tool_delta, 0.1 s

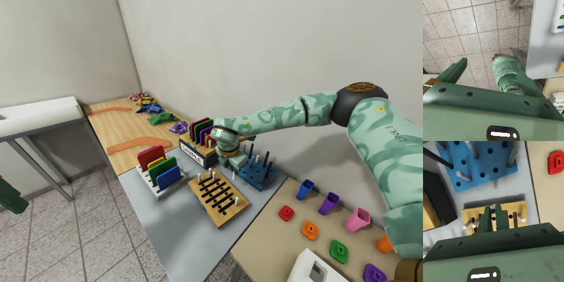R 90 409 383, 24 95 18, 62 0 -79, 11. L -410 246 120, 0 100 -1, 93 1 38, 110. Base. Head -22 35. Camera 529, 0 58 82, 100 0 0

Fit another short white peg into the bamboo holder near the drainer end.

R454469487500499503489 L500500500500500500500 B500500500 E499500
